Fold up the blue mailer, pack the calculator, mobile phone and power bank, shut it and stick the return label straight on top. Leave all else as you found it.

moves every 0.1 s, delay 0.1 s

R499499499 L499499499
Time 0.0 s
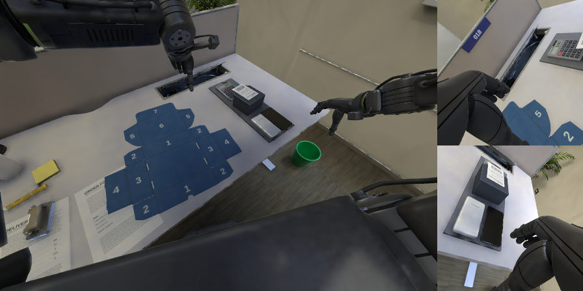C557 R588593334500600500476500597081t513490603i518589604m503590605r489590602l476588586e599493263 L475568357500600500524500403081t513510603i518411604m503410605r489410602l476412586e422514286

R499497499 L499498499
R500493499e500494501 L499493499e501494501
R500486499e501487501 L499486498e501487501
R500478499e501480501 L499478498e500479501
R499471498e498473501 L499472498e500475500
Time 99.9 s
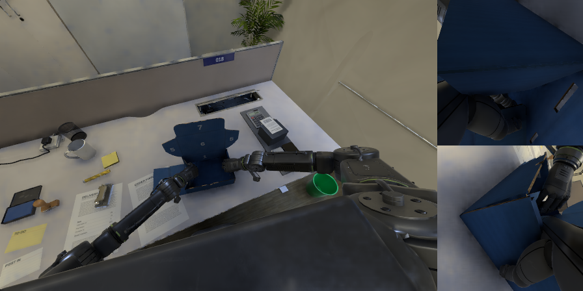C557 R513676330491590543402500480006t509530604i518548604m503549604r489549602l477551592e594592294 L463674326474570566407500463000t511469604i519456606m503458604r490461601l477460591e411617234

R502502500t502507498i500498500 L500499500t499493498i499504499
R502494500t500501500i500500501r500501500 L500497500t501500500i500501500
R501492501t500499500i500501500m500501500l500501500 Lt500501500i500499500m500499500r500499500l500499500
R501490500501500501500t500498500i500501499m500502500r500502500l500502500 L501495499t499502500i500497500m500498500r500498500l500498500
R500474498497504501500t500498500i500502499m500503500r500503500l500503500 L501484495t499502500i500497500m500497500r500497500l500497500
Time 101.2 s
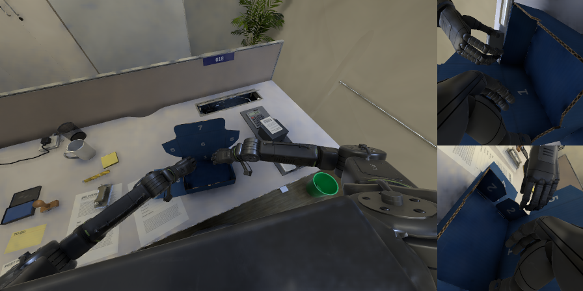C557 R499654325500597522400498506050t512508604i518570605m503570605r489570602l477572592e590596294 L461651319486582556408510463049t512493604i518431605m503432605r490431602l476430593e393604234

R482550496487514500500 L457488488484500482500
R494548499491510500500 L453493489484499482500
R499538499 L451495491484498482500
R501526499 L449498492484498482500
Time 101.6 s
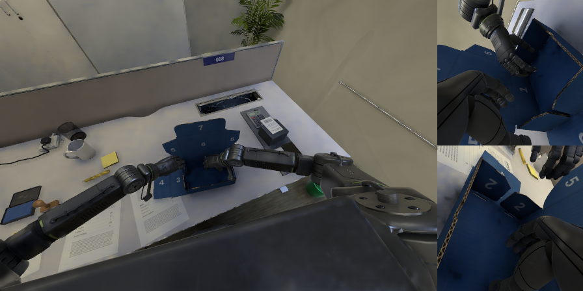C557 R493669323502600509402500521050t513508604i518570605m503570605r489571602l477573592e582603292 L448647315504592540410521461051t512493604i518430605m503430605r490429602l476428592e381587234

R501518499 L449500493484498482500
R500513499 L452506494484498481500
R501511499 L457513496485498481500
R501509499 L462521497486499482500
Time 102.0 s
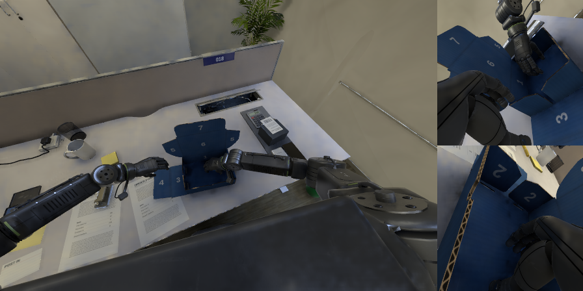C557 R493676323502600508402500522050t513508604i518570605m503570605r489571602l477573592e580605291 L432649312522595522416530454051t512493604i518430605m503430605r490429602l476428592e379583231

R501507500 L467528499488499484500
L473534499492500489500
L479538499
L487541499498500498500
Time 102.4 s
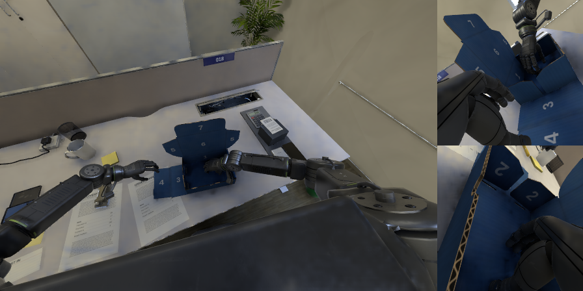C557 R493677324501600509402499522050t513508604i518570605m503570605r489571602l477573592e580605292 L422658311538592511422538450051t512493604i518430605m503430605r490429602l476428592e384592234

Ri499502500 L494541500
L499530500
Rt500501500 L501516500
L501506500
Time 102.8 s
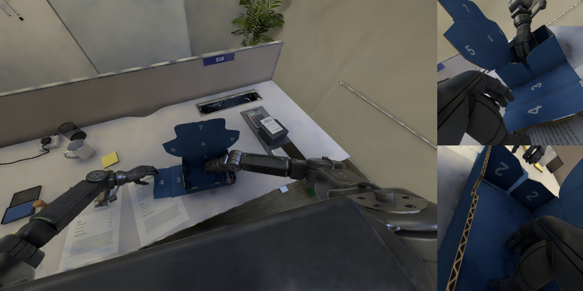C557 R493677324501600509402499521050t512508604i518570605m503570605r489571602l477573592e580605292 L419670311539591510423539449051t512493604i518430605m503430605r490429602l476428592e389598238

hold
hold
Ri500503501
L503502500
L509507500499499501500
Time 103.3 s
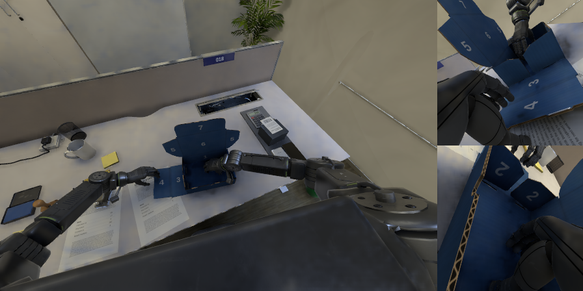C557 R493677324501600509402499521050t512508604i518570605m503570605r489571602l477573592e579605292 L419671311539592510423538449051t512493604i518430605m503430605r490429602l476428592e389598238

L516509501
L521507503e504504504
Ri499504500 L523499504500499500500e500500502
L521488503
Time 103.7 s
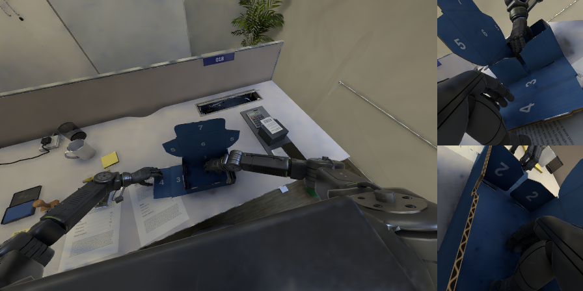C557 R493676324501600509402499521050t512508604i518570605m503570605r489571602l477573592e580605292 L424674312538592509423537448051t512493604i518430605m503430605r490429602l476428592e390600239

L520472502
L522457501t501499500
Rt501501500 L526450502
Ri500505500 L531451502
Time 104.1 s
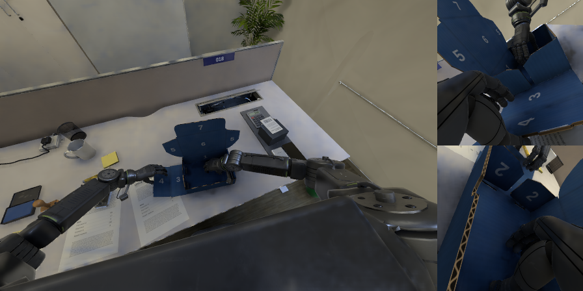C557 R493676324501600509402499521050t512508604i517570605m503570605r489571602l477573592e580605292 L431664313538592510423537448052t511494604i518430605m503430605r490429602l476428592e385594236

L535457504t502497501
L539462505e492483510
Rt501501501 L542468506
L544473507
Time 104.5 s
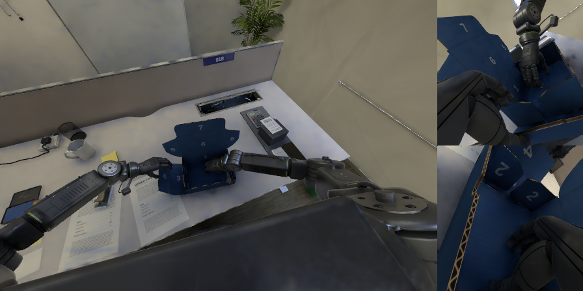C557 R493676324501600509402499521050t513508604i518570605m503570605r489571602l477573592e580605292 L442650314538592510423537448051t512493605i518430605m503430605r490429602l476428592e382588238

L546479508
L545485509t503497500
L537489507
Ri499505501 L522491504
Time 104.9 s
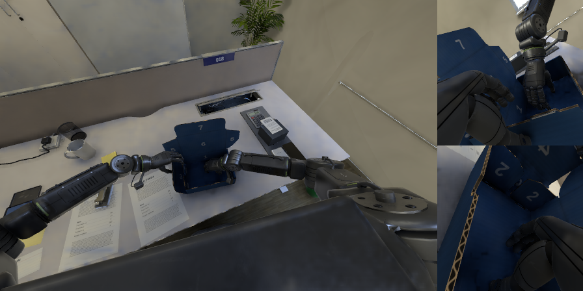C557 R493677324502600509402500521050t513508605i518570605m503570605r489571602l477573592e579605292 L457644317538592510423537448050t512492605i518430605m503430605r490429602l476428592e384587245

Rt501501500 L502485499500500499500
L483474494501500497500
Rt500499500i499503500 L466475487505499497500
Rt500504499i500498499m500499500 L453490481509497497500t500499499
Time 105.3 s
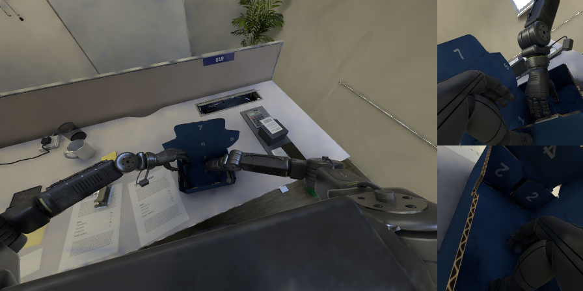C557 R493676324501600509402499521049t513509605i518570606m503570605r489571602l477573592e579605292 L457638316539591510424539448049t514491605i518430605m503430605r490429602l476428592e381584242

Rt500508499i500495499m500497500 L444506476513495498500e487494446
Rt501511499i500494500 L439517474515493499500t499502500
Rt501509500i500496500m500499500 L437522475516492500500
Rt501504500i500498500 L438526477517492501500t499502500e506512449
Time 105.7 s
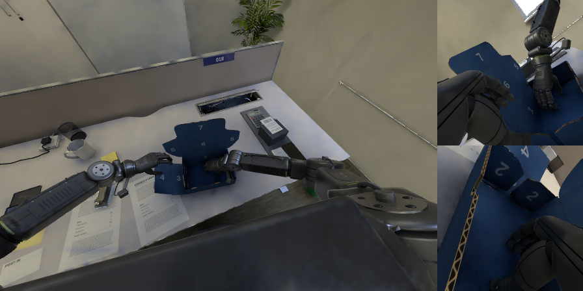C557 R493677324501600509402499521043t512513604i518569605m503568605r489571602l477573592e580605292 L440639309541588525428548450049t514491604i518430605m503430605r490429602l476428592e378583224

Rt500499500i500499500m500501500 L440531481517493501500e516525454
Rt500497500i500499500m500501500 L441537486517493500500t499500500e527539462
Ri499500500m500501500 L451547491515493500500e538552475
Rt500496500m500501500e499499502 L467557494512493500500e547558489
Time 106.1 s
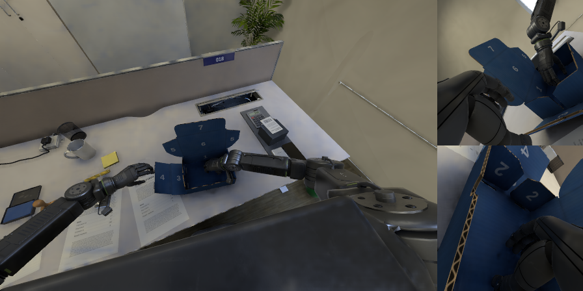C557 R493676324501600509402499522042t513514604i518569605m503569605r489571602l477573592e579606292 L420648305538581545431557455050t513492604i518430605m503430605r490429602l476428592e385594212

Ri500501500 L484553496508494501500e543549500
L496536497e528530503
Rt501496500m500501500 L501518499502498501500
hold
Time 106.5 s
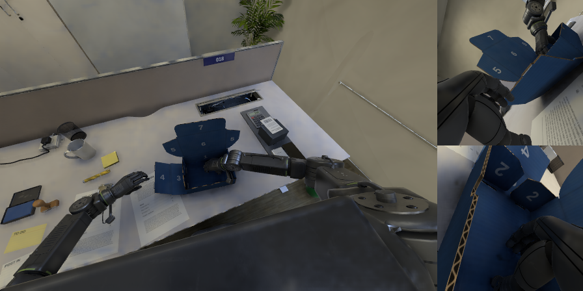C557 R493677324501600509402499521043t512514604i518569605m503569605r489571602l477573592e579605293 L413663304535576554434561457050t513492604i518430605m503430605r490429602l476428592e396606211

Rt500495501 L501502500500500500500
hold
hold
L517501503500501500500
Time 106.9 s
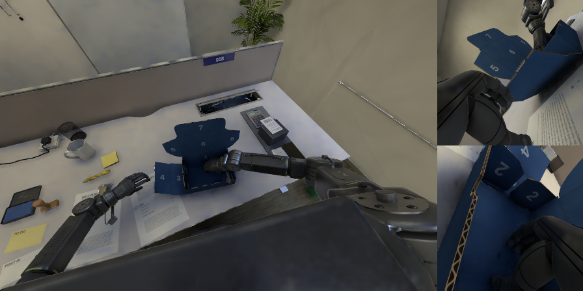C557 R493676324502600509402500521044t513513604i518569605m503570605r489571602l477573592e579605293 L414664304535576554434562457050t513492604i518430605m503430605r490429602l476428592e396607212

L532500507500503500500
L542490509500504500500
L543478510500505500500e495496502
L542470510500507500500
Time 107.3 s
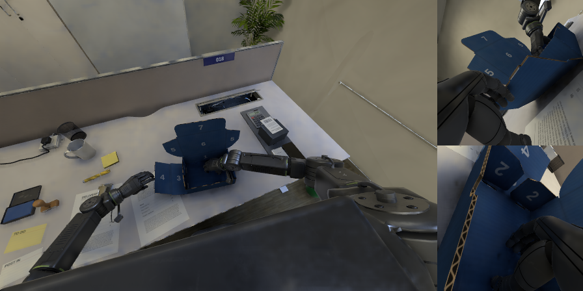C557 R493676324502600509402500522044t513513604i518569605m503570605r489571602l477573592e579605293 L423663306537576553433561459050t513492604i518430605m503430605r490429602l476428592e397607212

L540469511500508500500
L541472511500508500500
L542477511500507500500
L544483511500507500500
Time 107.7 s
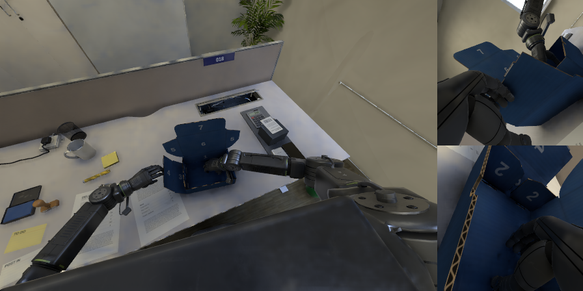C557 R493676324502600509402500522044t513513604i518569605m503570605r489571602l477573592e579605293 L436654310541577550429561464050t513492604i518430605m503430605r490429602l476428592e395605215

L545488511500506500500i500499500e502504520
L542493511500506500500
L537499510500506500500
L531506508500506499500i500498500
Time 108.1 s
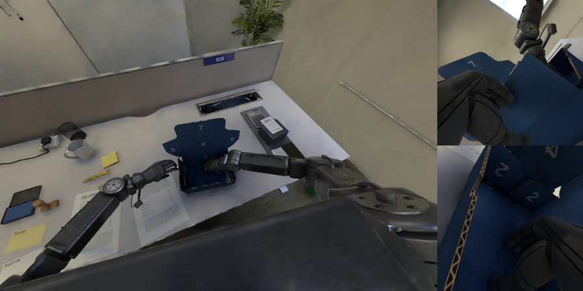C557 R493676324502600509402500522044t513513604i518569605m503570605r489571602l477573592e579605293 L450650314544577546427561469049t513492605i517431605m503430605r490429602l476428592e396607222

L525512507500507500500
L520518506500507500500i500498500
L515521506500508500500i501500500r500501500l501501500
L512523505500509500500t500495500i501503500m500501500
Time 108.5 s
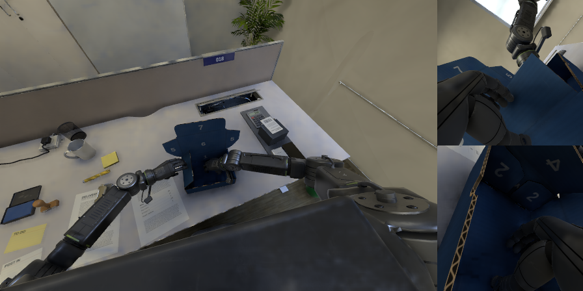C557 R493676324502600509402500522044t513513604i518569605m503570605r489571602l477573592e579605293 L458654316548576543425561475050t513492605i517429605m503430605r490429602l476428592e401611227

L510523504500509502500t501490499i500507500m500503500
L508518503498506506500t501484499i500511500m500504500r500501500
L506513502497504511500t500502500i500503500m500501500
L506509502495502514500t501505500i501502500m500499500e488489514
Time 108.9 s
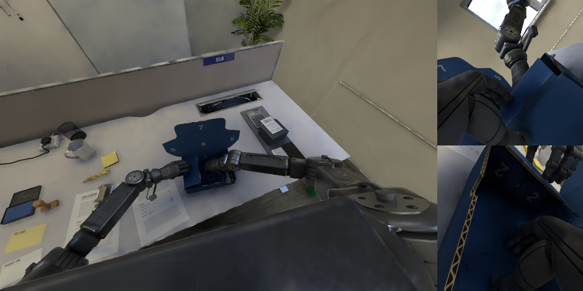C557 R493676324502600509402500522045t512512604i517568605m503570605r489571602l477573592e579605293 L461660317549578538421559481040t512484604i517431605m503433605r490430602l477429592e404613233

L506509502495501516500t501508500
L506509502493501518500t501505500i501502500
L505511501492502520500t500501500r500501500l500501500
L504512501491502519500t500499500
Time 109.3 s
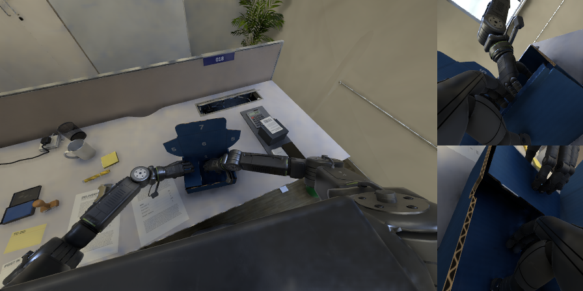C557 R493676324502600509402500522046t512511605i518568605m503570605r489571602l477573592e579605293 L462664317535588532412542479048t513492604i518431605m503431605r490430602l477429592e399608239

L503514502491502517500t500497500i500501500m500501500r500502500l500502500
L502514502491502513500t500495500i500503500r500506500l500505500
L501515501492501510500t500492500i500504500m500502500
L500514501492501507500
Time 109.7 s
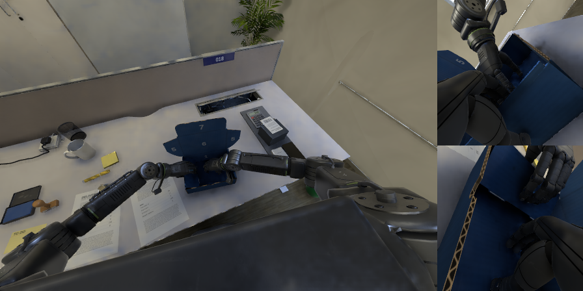C557 R493676324502600509402500522046t512511605i518569605m503570605r489571602l477573592e579605293 L463668318519596521405524478045t513489604i518432605m503432605r490434602l477433592e399605246

L499514500493501506500t501493500i500505500m500503500r500503500l500503500
L499512500494501505500t501492499i500505500m500503500l500503500
L499510500494501506500t501492499i500506500m500504500r500502499l500503500
L498507500495500511500t501490499i500506500m500504500r500503499l500503500
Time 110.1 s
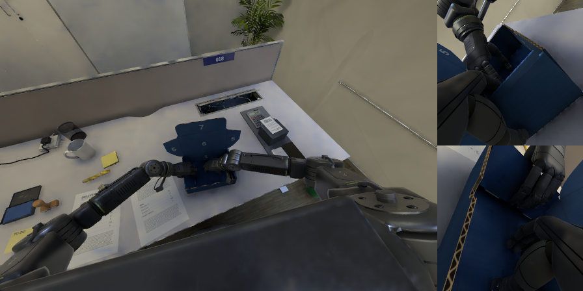C557 R493676324502600509402500522046t512511605i518568605m503570605r489571602l477573592e579605293 L462673318513598514404515478036t513484604i518436605m503435605r490438602l477436592e401605250

L497505499495500514500t501489498i500507499m500504499l500503500
L497503499497500510500t501489498i500507499m500504499r500501500l500504500
L496501499499500502500t501489497i500508498m500504499r500501500l500504500
L496500499501500495500t501490498i500508499m500504500
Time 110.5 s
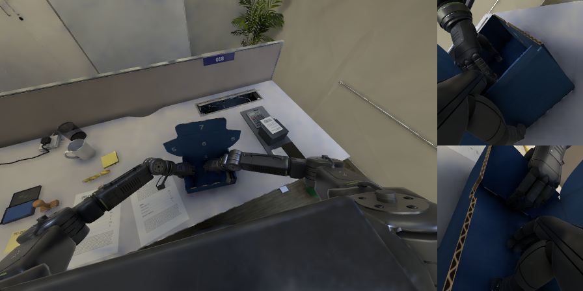C557 R493676324502600509402500522046t512511605i518569605m503570605r489571602l477573592e579605292 L460674317501600509403503477025t513477603i518441605m503439604r490440602l477440592e401604252

L495499499503500490500t501489498i499510498m500504500r500501500l500502500e496500492
L494498499504500488500t501489497m500505499r500501500l500502500
L494498498504500487500t501488497i499513497m500507499l500503500
L494498498505499487500t501487496i500514496m500508498r500502500l500502500
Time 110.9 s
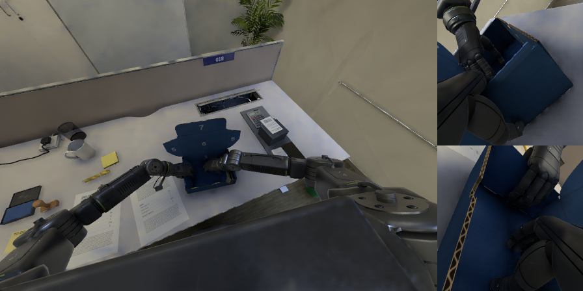C557 R493676324502600509402500522046t512511605i518569605m503570605r489571602l477573592e579605292 L459674317511599511403513478019t513473603i517441605m503441605r490440602l477443592e400605249

L495497499507499489500t502487496i500514496
L497497499507498495500t502485495i500515495m501508497r500502500l500503499
L498498499507498503500t502484494i499515495m501509497r500502500
L499498499506498508500t502483494i499516495r500503500
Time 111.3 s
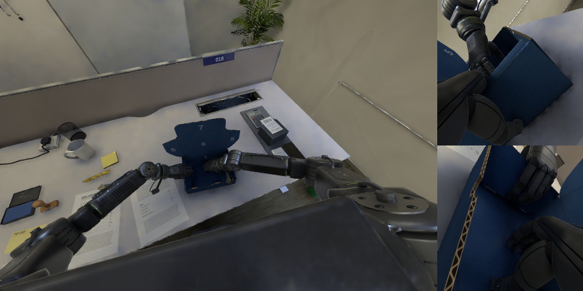C557 R492676323502600509402500521046t512511605i518570605m503570605r489571602l477573592e579605292 L459674316520596518405524478016t513472603i518444605m504443605r490442602l477443592e400606245

L500498499506498510500t502482493i499516495m500509497l501503500
L500498499507498511500t502481493i499516495r500503499
L501498499508499511500t502480492i499517494m500509496r500504499l501503500
L501498499509499512500t502479491i499517494m500510496
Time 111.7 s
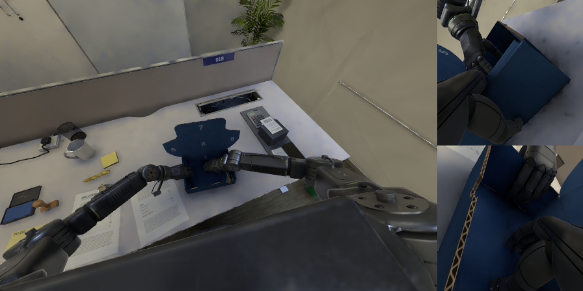C557 R492676324502600509402500521046t512511605i518570605m503570605r489571602l477573592e579605292 L458674316509597524404514478011t513470603i517446605m504445605r490444602l477445592e398604245

L501497499509499511500t502478490i500518493m500510496l500503500
hold
L501497499504499504500t502476489i499518493m500510496r500502500
Lt502475488i498519493m500510496r500502500l500502500
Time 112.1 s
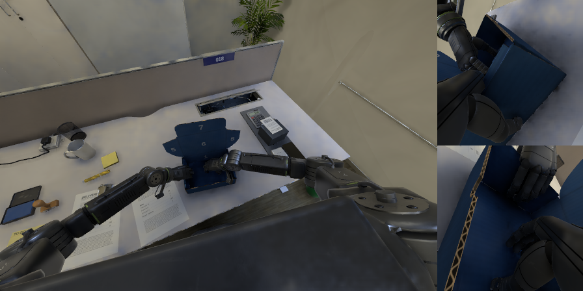C557 R493676324502600509402500521046t512511605i518570605m503570605r489571602l477573592e579605292 L458674316498595532403505478008t514469603i519448605m503448604r490446601l477447592e397604244

hold
Lt503474487i500519492m501511495r500503499
Ll501502499
hold
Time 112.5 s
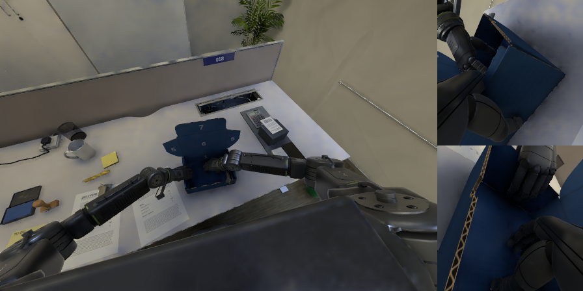C557 R493676324502600509402500521046t512511605i518570605m503570605r489571602l477573592e579605292 L458674316497595532403505477007t513468603i517450605m503449604r489448601l477448592e397605244

hold
L500498500497501495500
L499498501494502490500
L499498502492502486500
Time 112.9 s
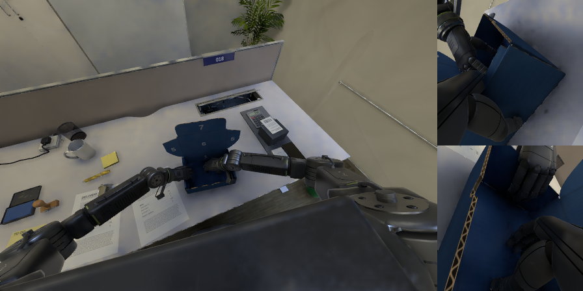C557 R493676324502600509402500521046t512511605i518570605m503570605r489571602l477573592e579605292 L458674316500595531403507478006t513468603i517450605m504449604r489448601l477449591e397604245

L499498502492502485500
L499497502492501484500l499500500
L499498502493501485500
L500498501496500492500
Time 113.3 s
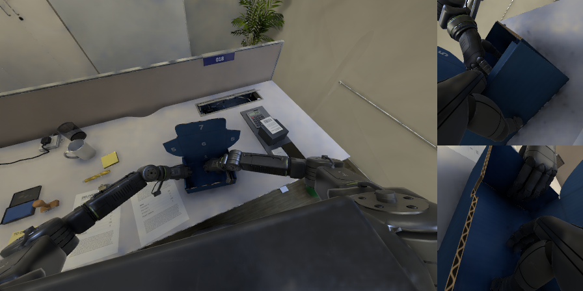C557 R493676324502600509402500522046t512511605i518570605m503570605r489571602l477573592e579605292 L458674317516596522404520479006t513469603i517451605m504450604r489448601l478447591e399605246

L501498500500499500500
L502499500503498507500
L502499500504498509500
L502499499505498510500e492491504
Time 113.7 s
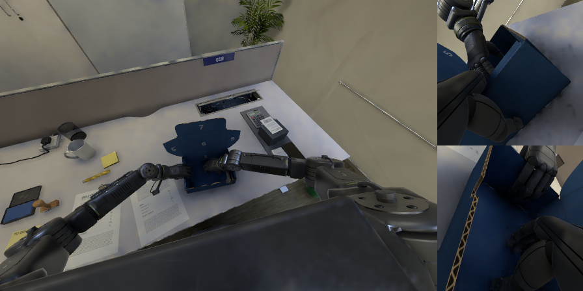C557 R493677324502600509402500522046t512511605i517570605m503570605r489571602l477573592e579605292 L458674317515597522404519479005t513469603i517452604m504451604r489449601l477447591e398604246

L503498499507498511500
L503498498508499511500
L503498498508499510500
L503498499506499507500
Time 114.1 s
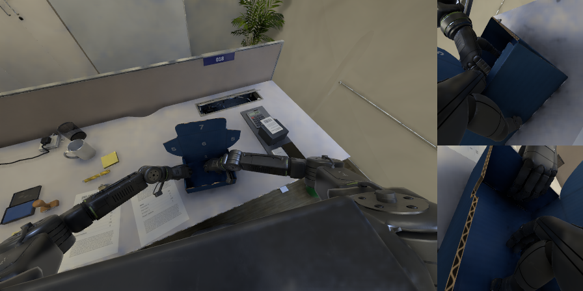C557 R493676324502600509402500522047t512511605i517569605m503570605r489571602l477573592e579605292 L458674317502596529403509478004t513468603i517452604m504451604r489449601l477448591e396602247

hold
hold
hold
hold
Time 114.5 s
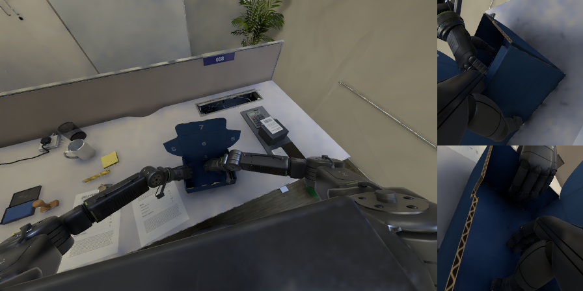C557 R493676324502600509402500522047t512511605i517569605m503570605r489571602l477573592e580605292 L459674317498595532403505478004t513468603i517452604m504451604r489449601l477448591e396602246

hold
L502498500504500502500t502479490i500512495m500507496
L502498501508500505500t501482492i500510496m500506497
L502499501510500507500t501485494i500509497r500500501
L502500501511500507500t500486495i499508497m500505498
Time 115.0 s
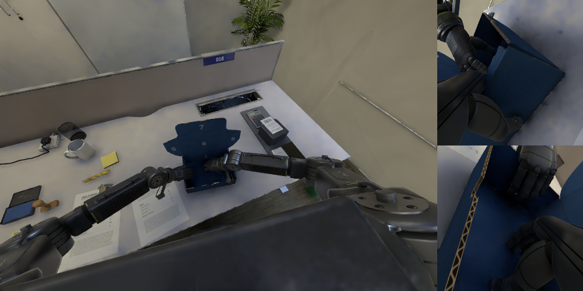C557 R493676324502600509402500522047t512511605i517569605m503570605r489571602l477573592e580605292 L459674317495593537403503478004t513469603i518452604m503451604r489449601l477448591e397603245

L502502501t499488496i499507498m500504498
L502506500i499506498r500501500
L501509501i499505498
L500511500501500501500t499487495m500503499
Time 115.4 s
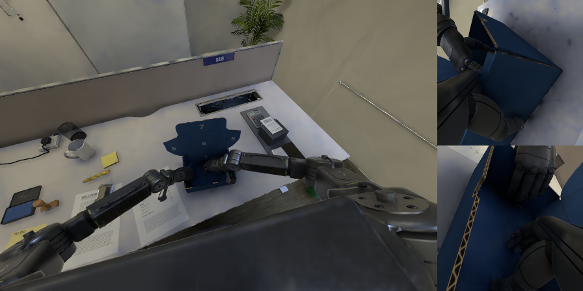C557 R493677324502600509402500522046t511511605i517570605m503570605r489571602l477573592e579605293 L459674318490590544402500478005t513470604i518453604m503452603r489450602l477448591e397605243

L500513500t499488496i499504499m500502499r500501500
L500514500t501486495m500501501
Li500504499
Lt502486495r500501500
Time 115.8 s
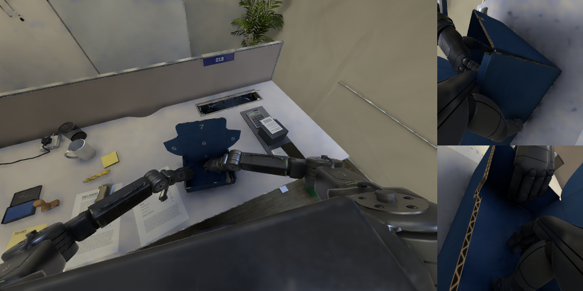C557 R493677324502600509402500522046t511512604i517570605m503570605r489571602l477573592e579605293 L459675319490590543403500478005t512471604i517454604m503453604r489451602l477448591e398606244

hold
hold
Lr500501500
hold
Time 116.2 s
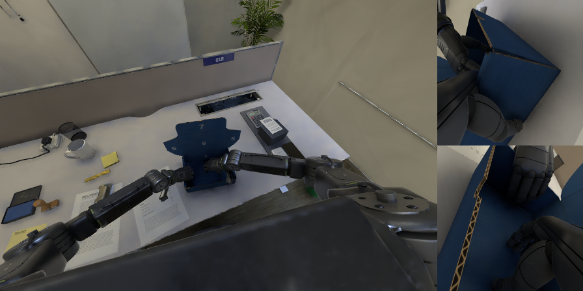C557 R493677324502600509402500522046t511512604i517570605m503570605r489571602l477573592e579605293 L459676319490590543403499477005t512471604i518454604m503453604r489451602l477448591e398606244

hold
R501502499 Lr500501500
R501484499t502495500i501502501m500502500r500502500l500502499 L499508500t503481493i499506498m500502499
R501464500499502500500t502488501i501506502m500510501r500509501l500508497 L499505500t503480492i499507497r500502499
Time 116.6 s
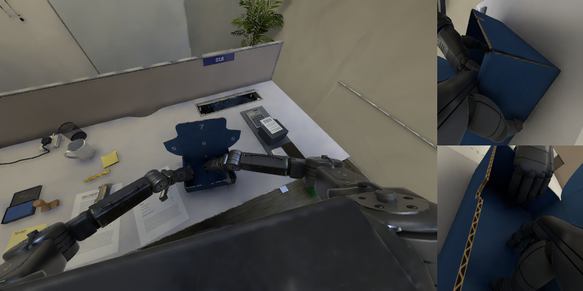C557 R493676324502600509402500522048t512510605i517571605m503570605r489571602l477573592e579605293 L459675318490590543403499477005t512471604i518454604m503453604r489452602l477448591e398606244

R500445502497506501500t501482499i500514500m500517500r500516500l500511496 L499502500t503479492
R500438504495511502500t500483498i500514499m500517500l500513494 L499500501
R497438512494514502500t500489498r500509499l500509496 L494499503502500500500t503480492m501503498
R494444519494514502500i500507499r500505500l500504498 L489500505
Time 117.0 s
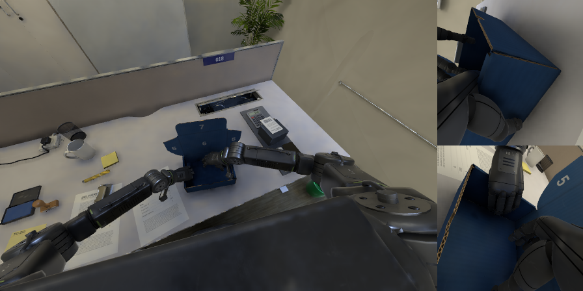C557 R492657325501600504405500531081t512491604i518586605m503588606r489587602l477586586e584600294 L458675318489590543403499478005t512469604i517453604m503451605r489451602l477448591e397605243

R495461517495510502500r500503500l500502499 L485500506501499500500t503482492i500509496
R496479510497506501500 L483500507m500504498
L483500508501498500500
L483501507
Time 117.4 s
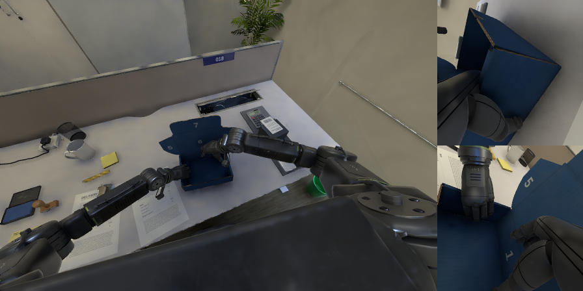C557 R491648329500600500408500540081t512490603i518588605m503590605r489590602l477588586e583598297 L453675320489590543403499477005t513469603i518452604m504451604r489451602l477448591e396603244

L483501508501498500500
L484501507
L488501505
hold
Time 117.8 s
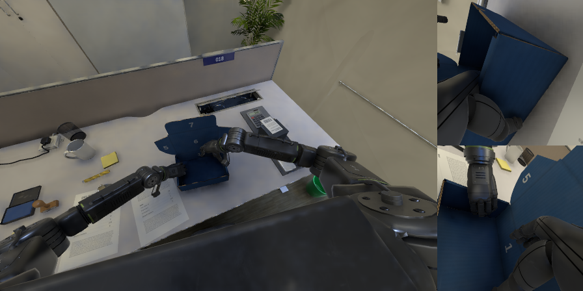C557 R491647329500600500408500540081t512490603i518588605m503590605r489590602l477588585e583598297 L448675323488589543403499475005t513469603i518452604m504451604r489451602l477448591e394601245

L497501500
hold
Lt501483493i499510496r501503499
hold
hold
